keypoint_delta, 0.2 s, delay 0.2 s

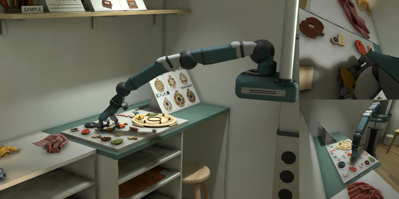R -206 655 1997, 16 97 19, -98 18 -12, 22, tips 17 20 107, 17 70 107, 6 43 74. Base. Camera 676, 0 24 97, 100 0 0

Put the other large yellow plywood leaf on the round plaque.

R500491500495501499504499500t500502500i500498500m500500494
